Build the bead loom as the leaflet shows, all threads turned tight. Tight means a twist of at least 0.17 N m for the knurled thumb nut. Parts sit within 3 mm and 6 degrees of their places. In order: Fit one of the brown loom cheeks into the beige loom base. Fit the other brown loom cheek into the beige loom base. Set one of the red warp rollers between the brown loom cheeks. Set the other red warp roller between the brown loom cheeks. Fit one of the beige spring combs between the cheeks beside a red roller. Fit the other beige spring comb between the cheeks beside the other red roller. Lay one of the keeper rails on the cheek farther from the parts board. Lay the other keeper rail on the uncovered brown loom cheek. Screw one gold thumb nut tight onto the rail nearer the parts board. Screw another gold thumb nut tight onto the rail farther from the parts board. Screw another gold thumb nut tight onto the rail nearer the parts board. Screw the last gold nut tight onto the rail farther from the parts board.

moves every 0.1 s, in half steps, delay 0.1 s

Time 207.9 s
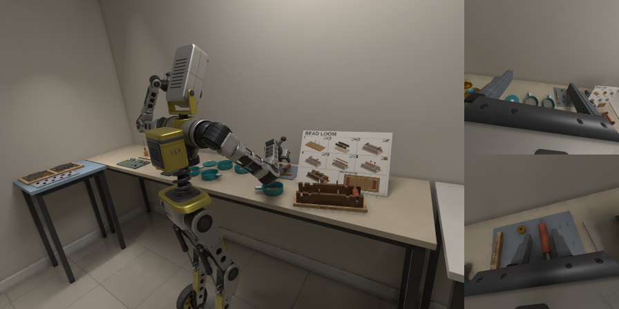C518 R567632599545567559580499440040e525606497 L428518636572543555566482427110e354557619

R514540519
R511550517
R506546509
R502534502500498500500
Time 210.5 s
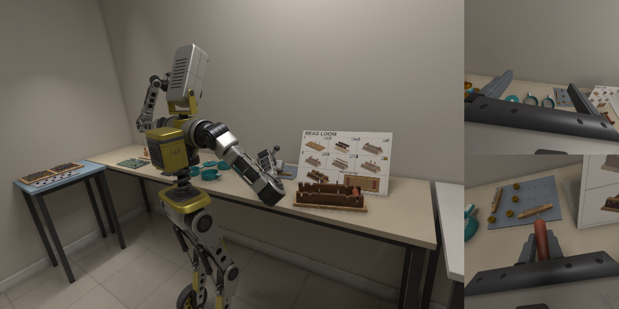C518 R544631550537567565587500451023e521601443 L428518636572543555566482427110e354557619

R448498393500492500500
R456496415500494502500e482410417
R468496438500496500500e471442441
R476498448500496500500e455466450
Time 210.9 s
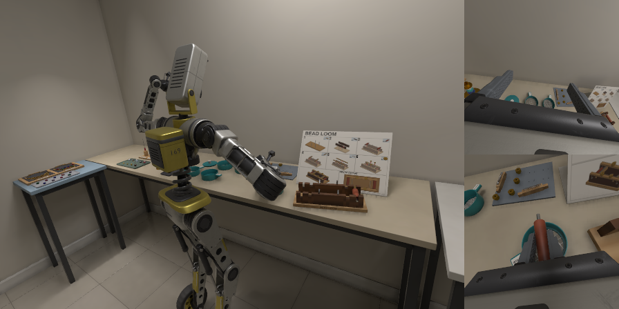C518 R535630532533567567589501455023e516583423 L428518636572543555566482427110e354557618

R478500447e448468453
R490498447500496500500e454458456
R505496446500496500500e457450461
R521496447498496500500e462452468
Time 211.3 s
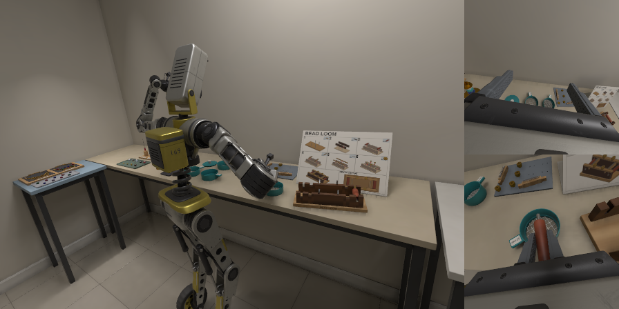C518 R532629520531567568591501458023e506574414 L428518636572543555566482427110e354557619

R550494453498494500500e480456480
R579492463500494500500e498470491
R598490469500494500500e514480501
R608488471500494498500e523492509
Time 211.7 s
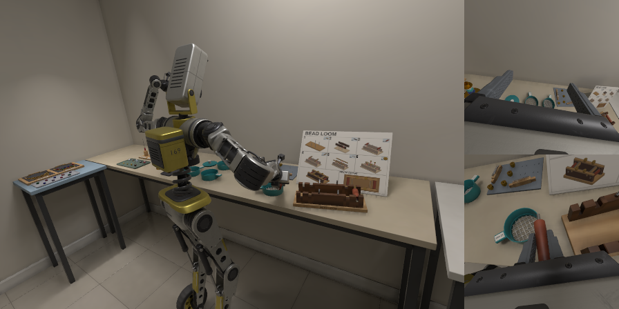C518 R548628512528567569592501462023e505566411 L428518636572543555566482427110e354557618

R593488476e520508512
R569488483500496500500e512520511
R537494491
R513498497
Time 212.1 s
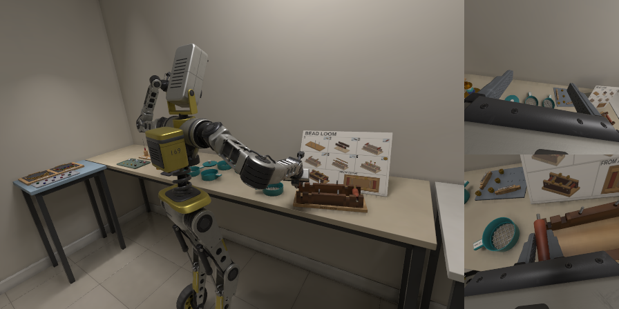C518 R563625508526567570594501465023e508568413 L428518636572543555566482427110e354557618

hold
hold
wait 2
R498502502
hold
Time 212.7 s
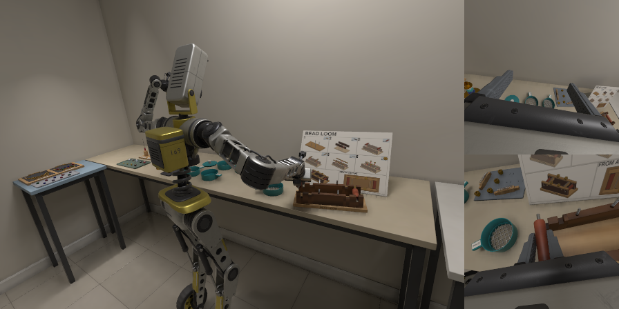C518 R563626508526567570594501465023e509568413 L428518636572543555566482427110e354557618

hold
hold
R509506496
R518510493502500498500e500512502
R517512495e499518504
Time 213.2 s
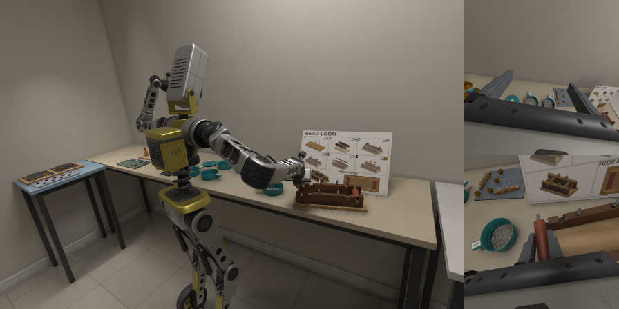C518 R564627507526567570594501465023e509569414 L427518636572543555566482427110e354557618

R511514496e499516504
R505514497e499514504
R500512498e496512501
R500506500e498508502
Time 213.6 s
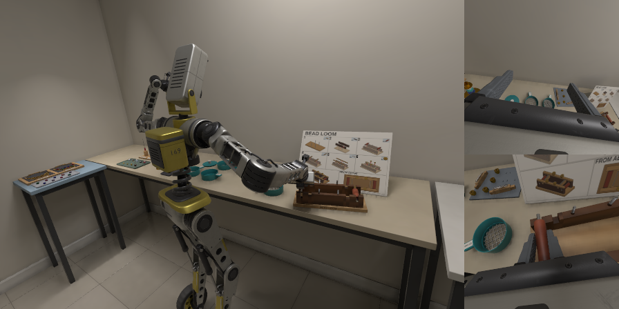C518 R567630507526566570594500465023e509572414 L428518636572543555566482427110e354557619

R500502500
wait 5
R502498500
hold
hold
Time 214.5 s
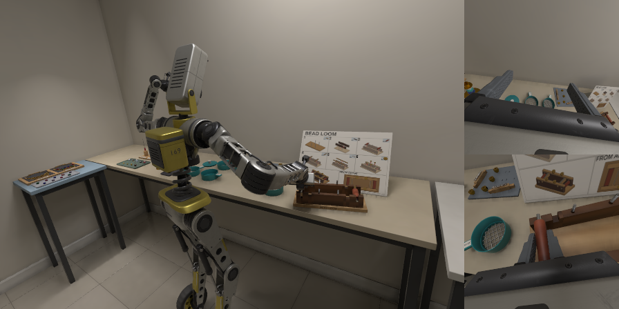C518 R567630507526566570594500465023e509573414 L428518636572543555566482427110e354557618

hold
R500516500
R500532500
R500534500
R500526500
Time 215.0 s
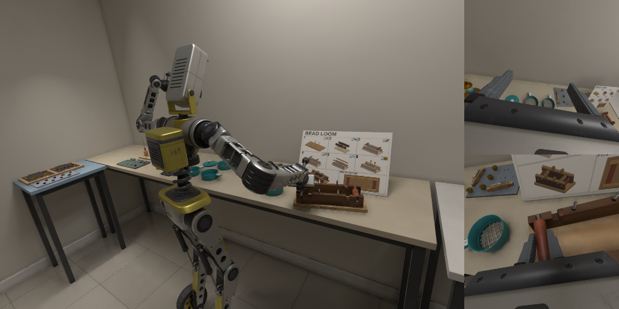C518 R567634507526566570594500465023e510573415 L428518636572543555566482427110e354557618

R500516500
hold
hold
R498502500500500500512
